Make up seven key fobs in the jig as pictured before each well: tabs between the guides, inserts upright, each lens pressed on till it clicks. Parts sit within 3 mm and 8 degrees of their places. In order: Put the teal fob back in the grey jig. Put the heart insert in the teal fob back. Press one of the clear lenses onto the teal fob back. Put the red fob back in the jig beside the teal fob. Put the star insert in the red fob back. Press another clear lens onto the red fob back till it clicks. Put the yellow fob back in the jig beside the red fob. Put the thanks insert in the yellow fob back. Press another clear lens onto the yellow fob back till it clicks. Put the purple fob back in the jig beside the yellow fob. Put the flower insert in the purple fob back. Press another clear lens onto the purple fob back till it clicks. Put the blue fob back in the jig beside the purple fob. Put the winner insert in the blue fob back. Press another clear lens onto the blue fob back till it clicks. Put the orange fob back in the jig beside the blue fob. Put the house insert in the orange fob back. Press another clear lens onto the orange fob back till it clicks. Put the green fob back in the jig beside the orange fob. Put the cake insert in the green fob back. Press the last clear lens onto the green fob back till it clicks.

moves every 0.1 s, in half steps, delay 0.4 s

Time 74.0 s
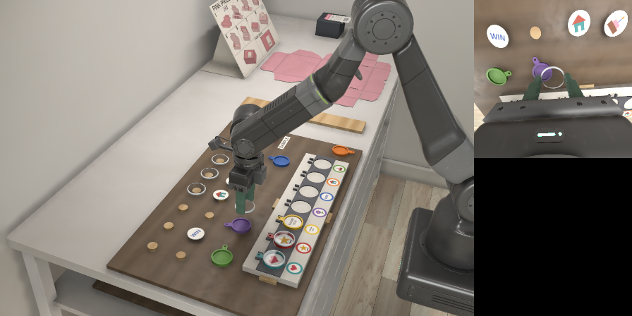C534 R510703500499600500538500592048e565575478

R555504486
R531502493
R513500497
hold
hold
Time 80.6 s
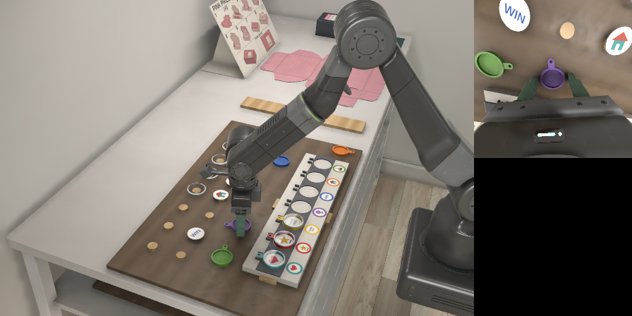C534 R505713494500600500504500600061e558581475

R502494499500500500494
R502484499
R504468502
R511452504500502500500
R533452512500506500500
R560466523500514500500
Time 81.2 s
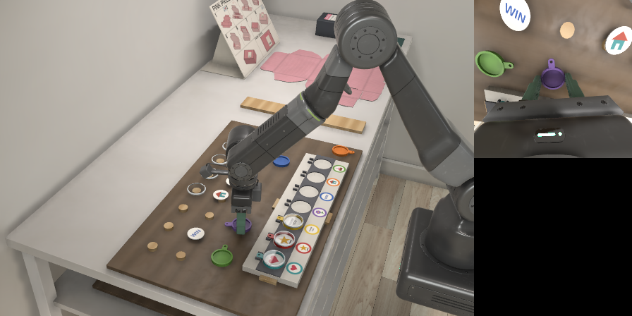C534 R505712494500600500504500600049e559580475

R583484533500520500500
R594494537500524500500
R598500538500526500500
R597502537500526500500
R586504533500522500500
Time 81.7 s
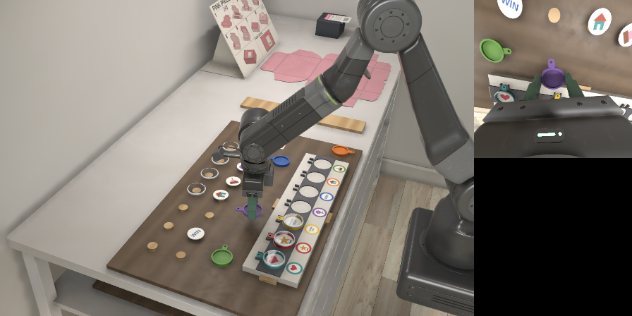C534 R517703499500600500513500599049e570571477

R571506527502518499500
R549506519502512499500
R528504508500508500500
R513502503
hold
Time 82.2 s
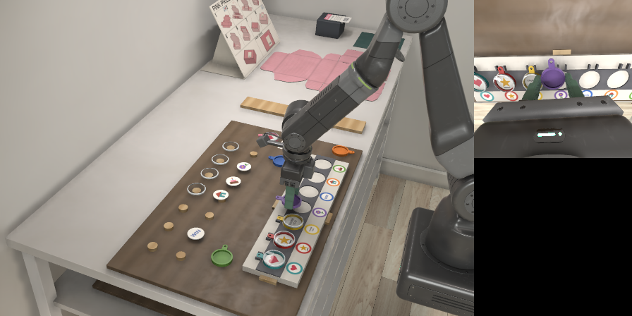C534 R540704509499600500535500594049e580566482

hold
hold
hold
hold
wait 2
R502504499
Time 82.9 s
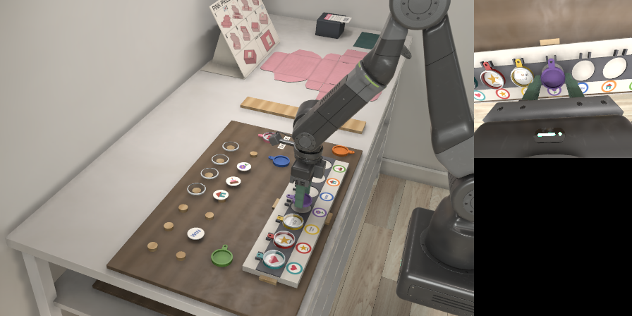C534 R544705510499600500538500593049e581565483

R502512499
R500518500
R500520500
R502516499
R503510500
R503506500
hold
R502502499499500498500
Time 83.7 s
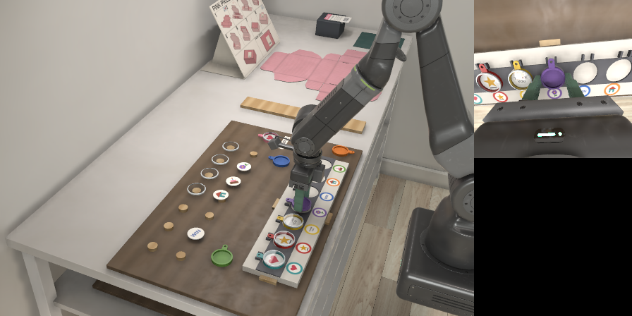C534 R544709510500600500538500593049e577568484

hold
hold
R502502499500500500510
R502502499500500500508
hold
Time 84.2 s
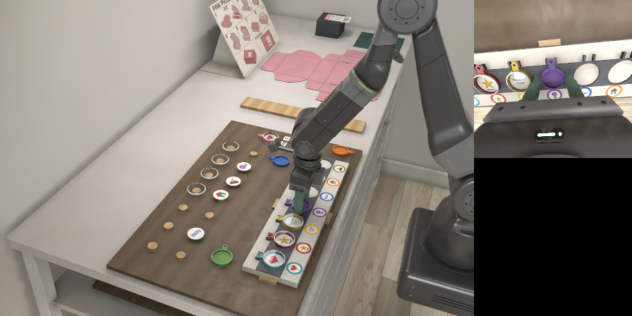C534 R544709510500600500538500593049e577568485

hold
hold
hold
R503492500
R503480500
R497472505500498500494
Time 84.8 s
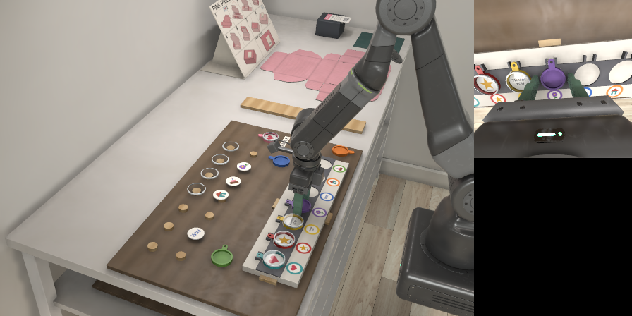C534 R544710510500600500538500593057e576568485

R489472514500492500500
R474480534500480500500
R454490561500470500500
R440498578500466500500
R436500586500464500500
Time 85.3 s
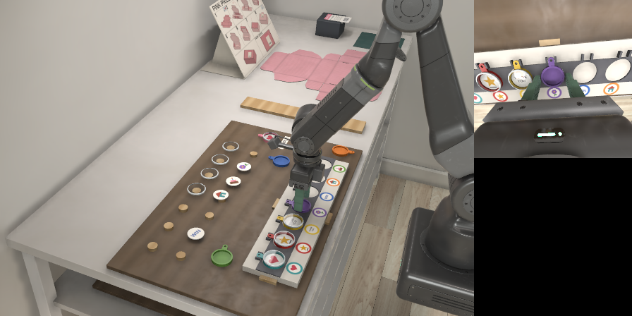C534 R543706511500600500536500593051e580566484

R434500587501462502500
R434500587501462502500
R433502586500462500500
R435508584500462500500
R441512577501464502500
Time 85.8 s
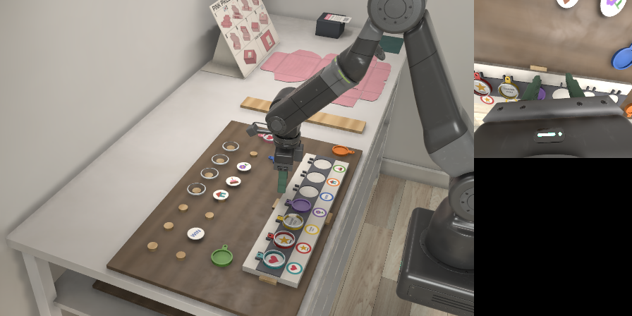C534 R531704527501600500511500599051e574571492

R454514564501466502500
R469512544501472502500
R483506524501484502500
R492500509501492502500
hold
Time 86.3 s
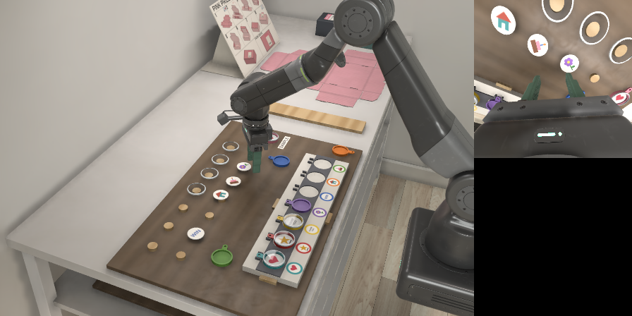C534 R511706551500600499473501596051e561586507

hold
hold
R500504497
R500512497
R502518499
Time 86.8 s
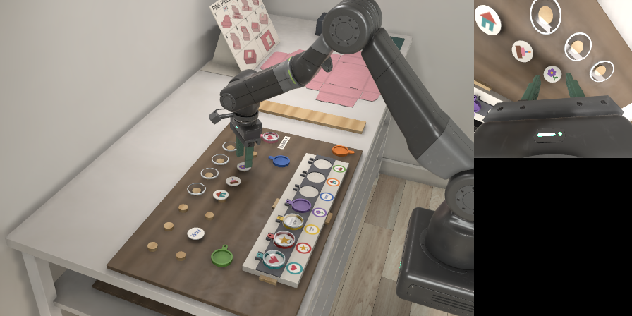C534 R507708556500600500462500592051e560588509

R502520499
R502516499
R502508499
R502502499500500500484
hold
hold
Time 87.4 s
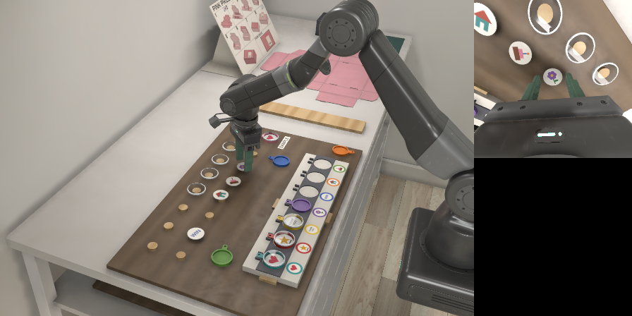C534 R507712556500600500462500592051e558591510

hold
hold
hold
R502494499
R502482499
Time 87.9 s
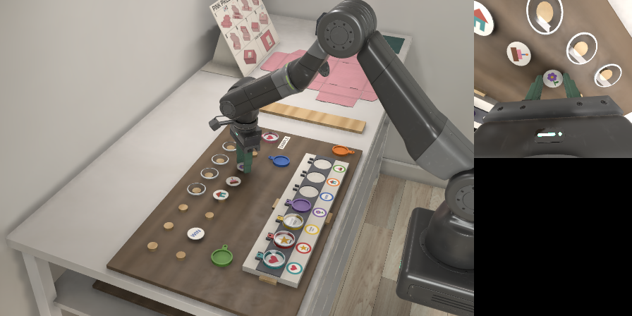C534 R507713556500600500462500592039e558591510

R503468495500504500500
R508458491500510500500
R518462478500518500500
R531478459500528500500
R544492443500536500500
R551498435500538500500
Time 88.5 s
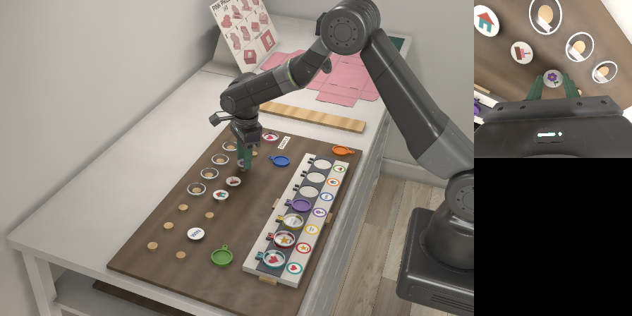C534 R508707555500600500465500594039e560587508

R552498431500536500500
R555498432500536500500
R555498432499536498500
R555500432499536498500
R554500430500536500500
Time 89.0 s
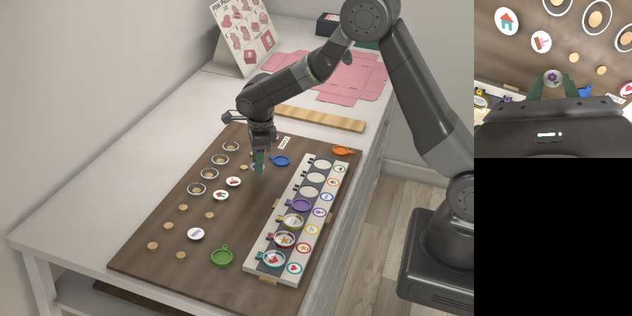C534 R518704543500600500493500600039e566580502

R554502430500538500500
R552502434500538500500
R549504440499536498500
R541504449499534498500
R531504462498534501500
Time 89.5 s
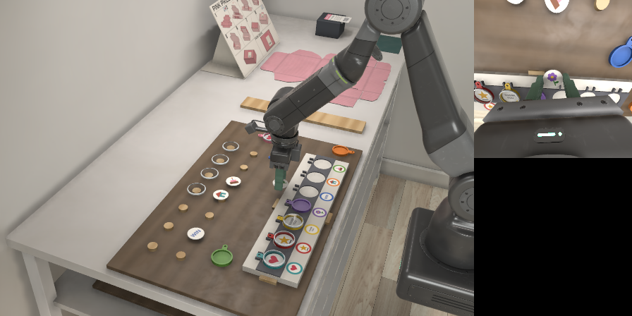C534 R534704522500600501530500595039e576569490

R521504475498528501500
R513502487500518500500
R505500493
R503500497500502500500
hold
